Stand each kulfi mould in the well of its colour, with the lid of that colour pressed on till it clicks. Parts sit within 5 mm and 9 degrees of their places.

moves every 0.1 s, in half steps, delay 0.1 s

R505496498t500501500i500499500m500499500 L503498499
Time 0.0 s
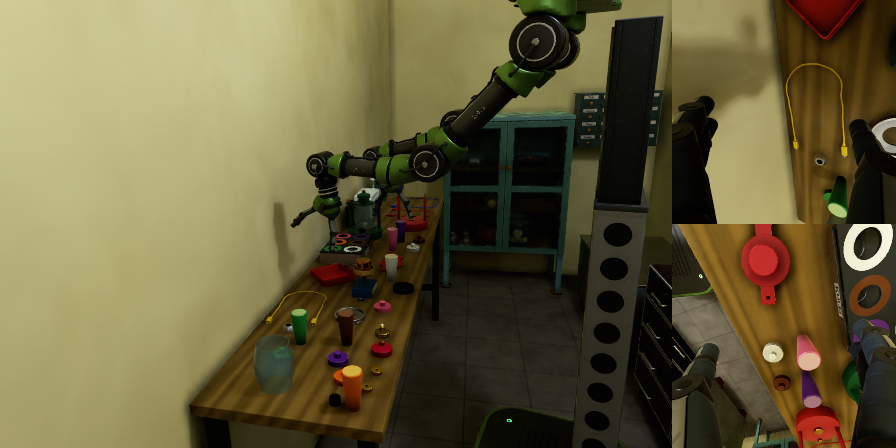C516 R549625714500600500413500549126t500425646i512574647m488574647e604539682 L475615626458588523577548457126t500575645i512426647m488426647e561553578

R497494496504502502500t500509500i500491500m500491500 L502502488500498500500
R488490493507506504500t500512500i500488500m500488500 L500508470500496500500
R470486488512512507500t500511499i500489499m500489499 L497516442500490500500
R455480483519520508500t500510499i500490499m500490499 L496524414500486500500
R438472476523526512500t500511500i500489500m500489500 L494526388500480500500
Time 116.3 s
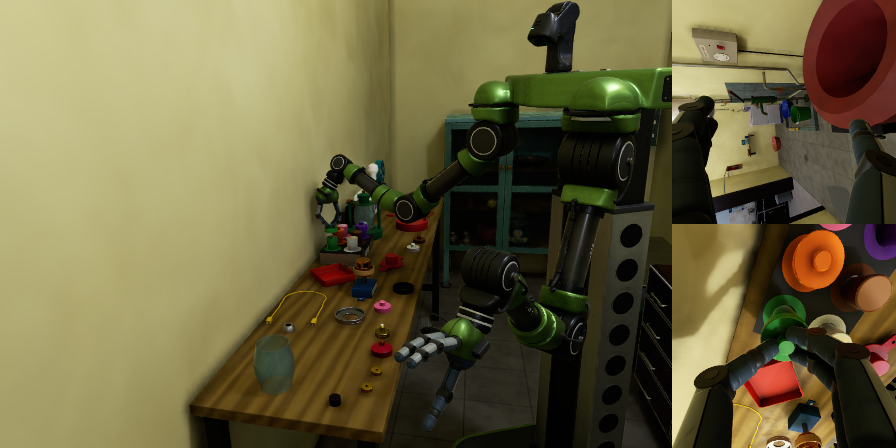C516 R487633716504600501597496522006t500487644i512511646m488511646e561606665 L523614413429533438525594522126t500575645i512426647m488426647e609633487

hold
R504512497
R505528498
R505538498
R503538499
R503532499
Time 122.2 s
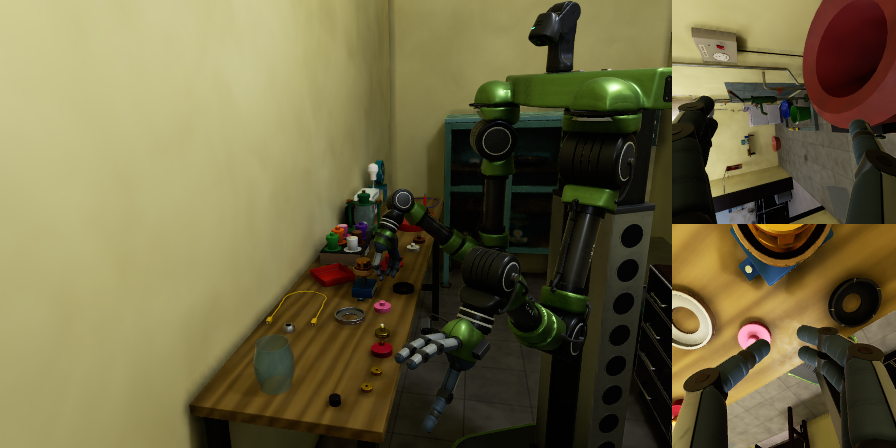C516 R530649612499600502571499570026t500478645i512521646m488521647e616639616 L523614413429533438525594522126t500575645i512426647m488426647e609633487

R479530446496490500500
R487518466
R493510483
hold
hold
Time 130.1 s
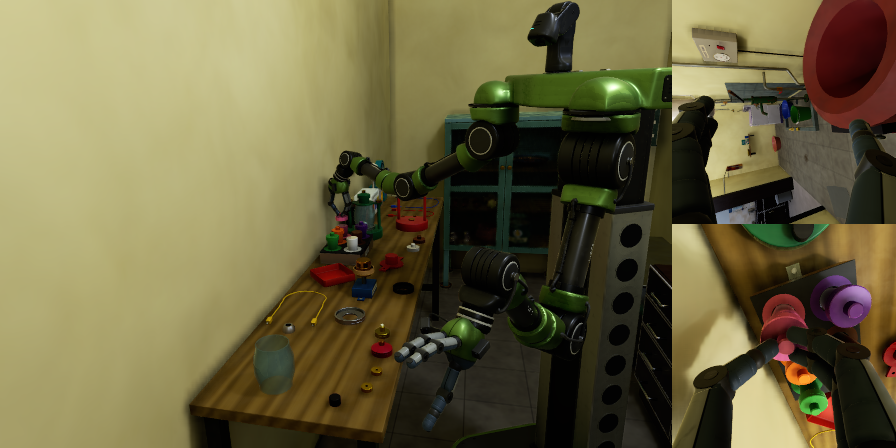C516 R498633757504600497587495452007t500487644i512511646m488511646e563591682 L523614413429533438525594522126t500575645i512426647m488426647e609633487

R505538498
R503532499
R503528499
hold
hold
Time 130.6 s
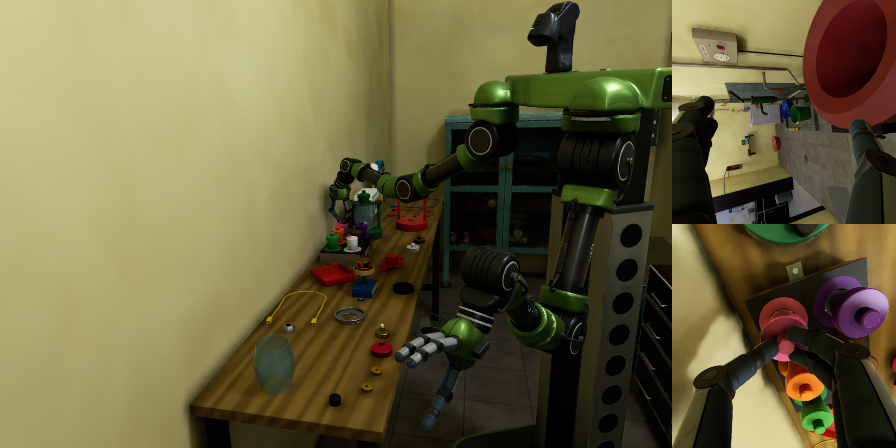C516 R499640756504600497587495452007t500487644i512511646m488511646e564593681 L523614413429533438525594522126t500575645i512426647m488426647e609633487

R504502497
hold
hold
R504516497t500518492m500482491
R505530496
R505540496
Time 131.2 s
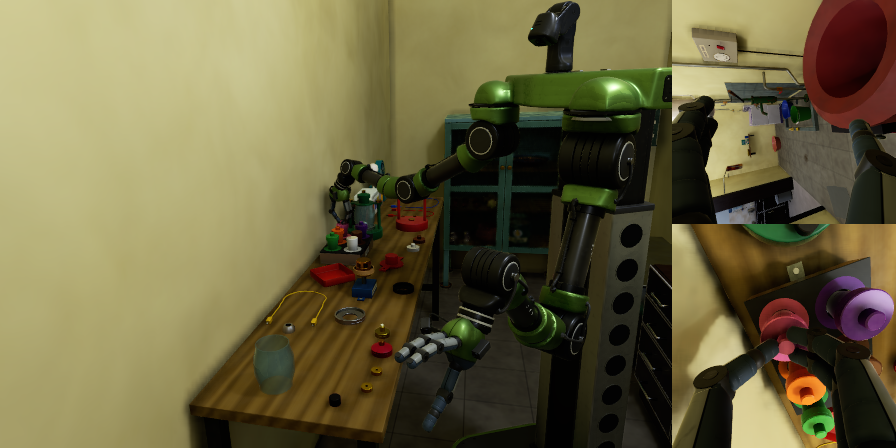C516 R499641757504600498587496452006t500487644i512511646m488511646e564593681 L523614413429533438525594522126t500575645i512426647m488426647e609633487

R506550494
R505550496t500519491i500484493m500483493
hold
hold
hold
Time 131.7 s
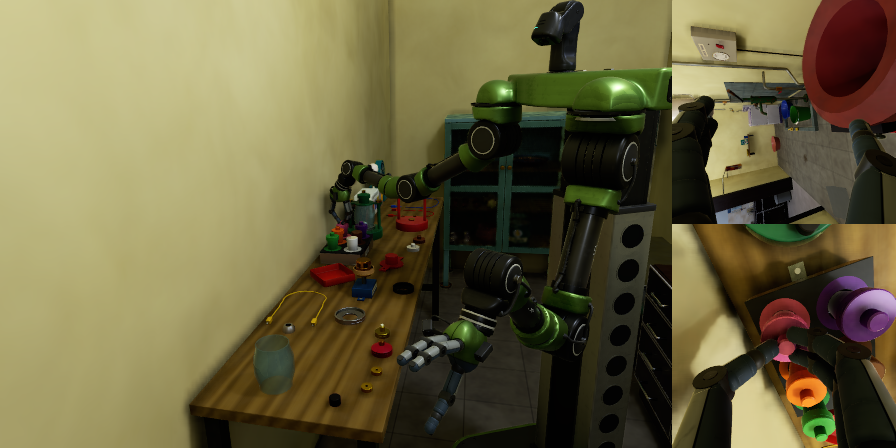C516 R499642756503600499587497451006t500488643i512511645m488511645e564593681 L524615412429534438525594522126t500575645i512426647m488426647e609633487

R504530497
R503514499t500515493i500488495m500487495
R503502499t500505498i500496499m500496499
R503494499t500499500i500501500m500501500
R504490497t500498500i500502500m500502500
R504488497t500497500i500503500m500503500
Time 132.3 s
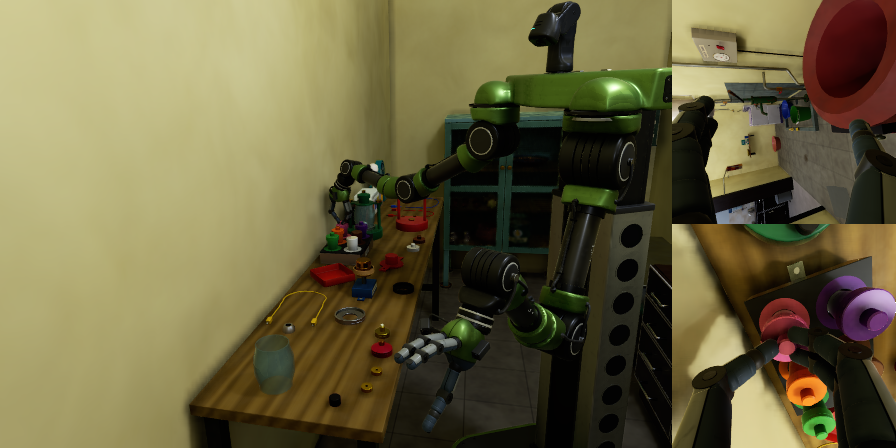C516 R498641756504600498587495452009t500487643i512512646m488512646e564593681 L523614413429533438525594522126t500575645i512426647m488426647e609633487

Rt500496500i500504500m500503500
Rt500494501i500507500m500506500
Ri500506501m500506501
Rt500497502
R503498499t500498501
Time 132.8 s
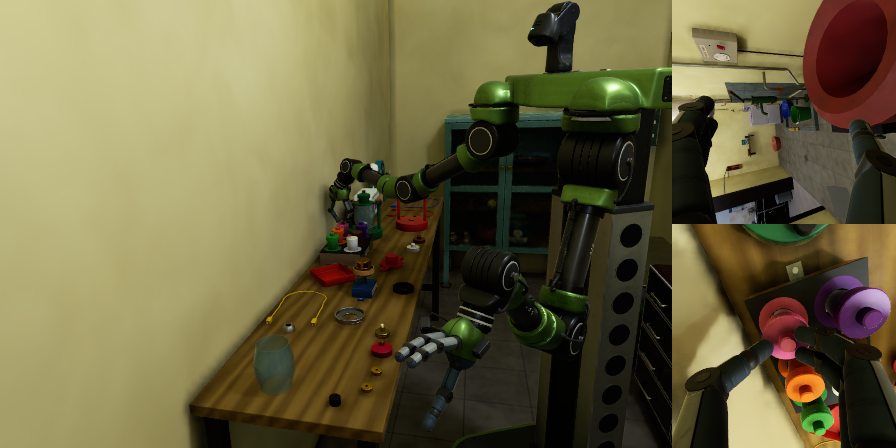C516 R499640756504600497587495452022t500480644i512519646m488519646e564593681 L523614413429533438525594522126t500575645i512426647m488426647e609633487

hold
hold
R505480498
R512462499
R534446500500502500500
R563444502500504500500
